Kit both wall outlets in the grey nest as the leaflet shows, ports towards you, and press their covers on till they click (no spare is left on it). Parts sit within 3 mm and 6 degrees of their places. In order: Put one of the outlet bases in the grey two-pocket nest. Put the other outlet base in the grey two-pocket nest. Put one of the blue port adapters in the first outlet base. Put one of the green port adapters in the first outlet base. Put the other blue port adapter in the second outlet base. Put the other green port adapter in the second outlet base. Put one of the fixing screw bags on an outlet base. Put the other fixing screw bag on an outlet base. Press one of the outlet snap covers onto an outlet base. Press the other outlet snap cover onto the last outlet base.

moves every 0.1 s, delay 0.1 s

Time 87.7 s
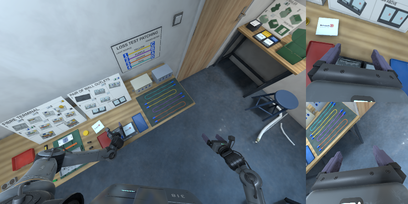C569 R599697262492577564599514496094e591623146 L409732282458571557580500560094e381630227

L443502504500494500500
L443504504499494500500
L444505504499495499500
L448508504499495499500
L456511503499495499500
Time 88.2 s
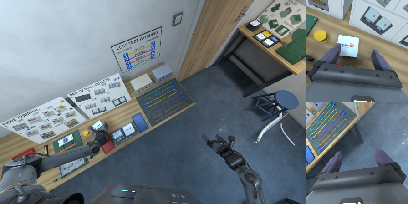C569 R598697262492577564599514496094e591623146 L378735284453571551573500568094e370621222

L472511502
L487510500500498500500
L496506500
L500502500
hold
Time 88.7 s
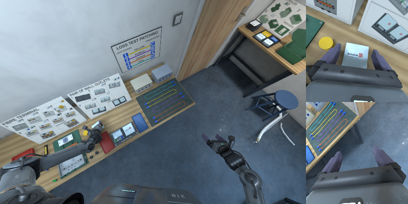C569 R599697262492577564599513496094e591623146 L370739284451572549571500571094e371622222

hold
hold
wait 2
L501504500500501500500
L502508500
L503512500500501500500
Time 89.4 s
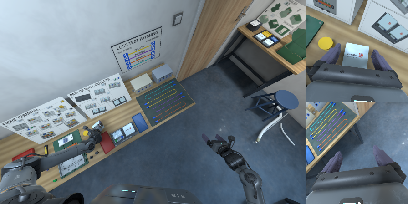C569 R599697262492577564599514496094e591623146 L370740284451572550572500570094e372623222

L503514501500501500500
L502511501
L501507500
L499504500
hold
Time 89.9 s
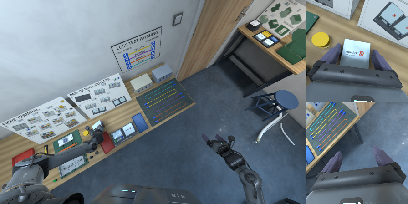C569 R599697262492577564599513496094e591623146 L371745284452572550572500569094e376627222

hold
L500499500500500500481
hold
L500500500
hold
hold
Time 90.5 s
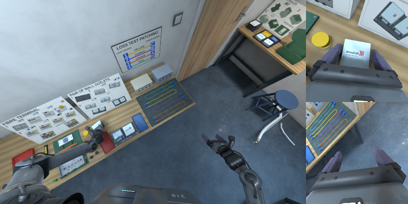C569 R599697262492577564599514496094e591623146 L371745284452572550572500569087e376627222

hold
hold
hold
L501492500
L504484498500501500500
L516480489500503500500
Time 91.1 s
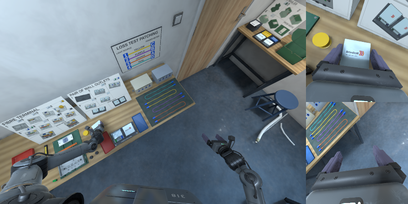C569 R599697263492577564599514496094e591623146 L372742284452572551573500569085e373624222

L531480480500505500500
L543485473500506500500
L547490470500507500500e505506500
L549494469500508500500
L549497469501508500500
